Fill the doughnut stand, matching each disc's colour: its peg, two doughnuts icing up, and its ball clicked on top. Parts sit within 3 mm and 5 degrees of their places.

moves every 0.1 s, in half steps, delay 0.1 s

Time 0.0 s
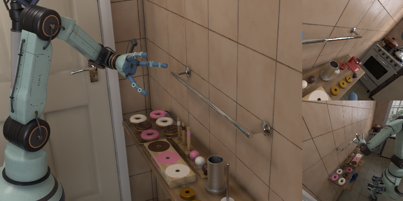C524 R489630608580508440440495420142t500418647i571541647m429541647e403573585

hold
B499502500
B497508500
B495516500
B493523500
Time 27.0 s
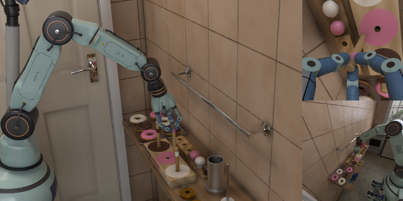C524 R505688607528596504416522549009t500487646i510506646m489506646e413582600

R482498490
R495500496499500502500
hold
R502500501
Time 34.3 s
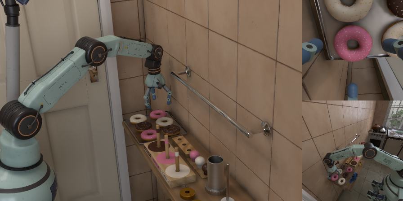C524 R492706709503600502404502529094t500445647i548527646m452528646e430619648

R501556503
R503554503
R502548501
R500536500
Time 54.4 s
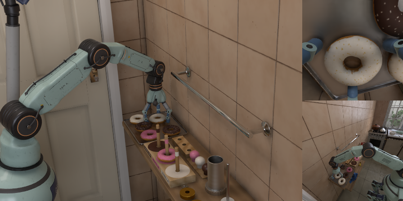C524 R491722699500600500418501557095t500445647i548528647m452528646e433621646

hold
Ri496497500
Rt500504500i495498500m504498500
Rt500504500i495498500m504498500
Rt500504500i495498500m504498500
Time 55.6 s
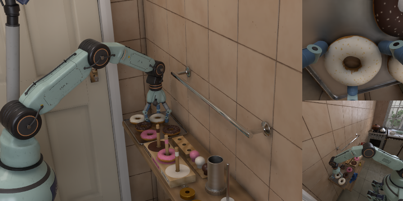C524 R491722699500600500418501557081t500452647i542524646m458524646e433621646

R500496500
R500476500
R498452499
R489428494
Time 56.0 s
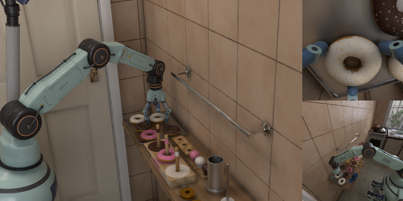C524 R491720699500600500418501557080t500453646i542524647m458524647e432620646

R484408491
R482404477
R488414460
R501440433499502502500
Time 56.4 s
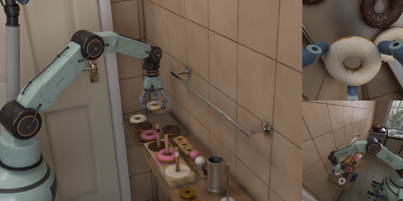C524 R488702696501600500418501557080t500453646i542524647m458524647e427609641

R512464411499506502500
R517480401500508500500
R518486399500508500500
R518488399499506502500
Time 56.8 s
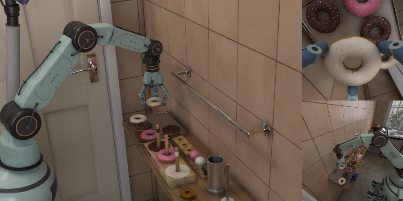C524 R490692678501600500420500560080t500453646i542524647m459524647e424598629

R518490397499506502500
R518490399498506499500
R518490397498506499500
R518488397500506500500
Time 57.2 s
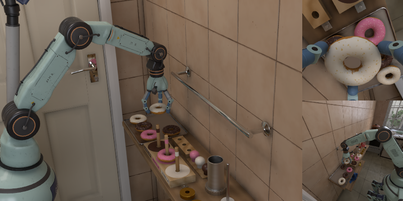C524 R494690656500600500423500564080t500453646i542524647m459524647e423592619

R519488395500508500500
R518490399497508501500
R520490399497506501500
R520488397498506499500
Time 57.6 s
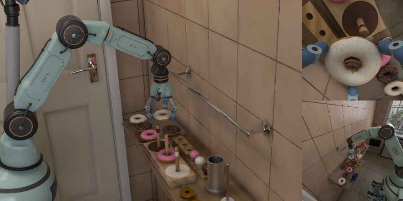C524 R498687633500600500427500568079t500453646i541524647m459524647e422589610

R519488395500506500500
R517490401500506500500
R520490397498506499500
R520490399498506499500
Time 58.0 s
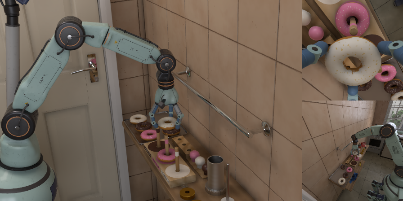C524 R503685610500600501430500571079t500453646i541524647m459524647e422588602

R519488401500508500500
R517490407499508502500
R516496417498506499500
R511516445
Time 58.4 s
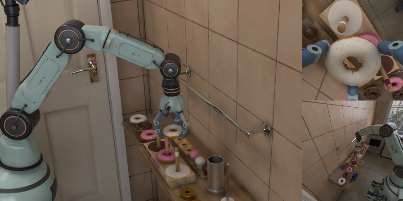C524 R507683588500600501434499575079t500453646i541524647m459524647e425590594

R504540474
R502568492i496497499m503497499
R501586498
R500596500
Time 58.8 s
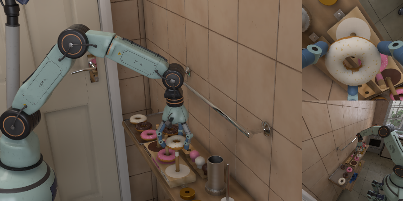C524 R508691580500600500435500576079t500453646i541524647m459524647e429593591

R499596502500500500500
R501578503
R500552500
R500524500
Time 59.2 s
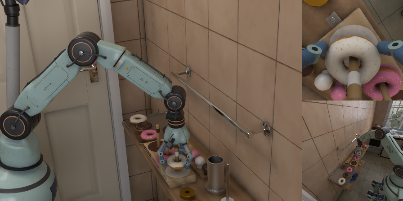C524 R509711580500600500435500576079t500453646i541523646m458523646e436600591

R500506500
hold
hold
R496504499
R492508499
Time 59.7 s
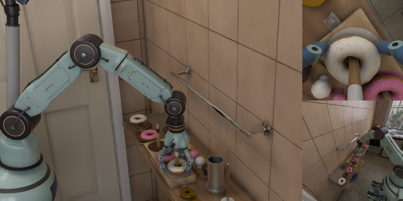C524 R508714580500600500435500576079t500453646i541523646m458523646e437601591

R494508500
R498506499t500502500i498499500m503499500
Rt500501500i499500500m501500500
Rt500499500i501501500m499501500
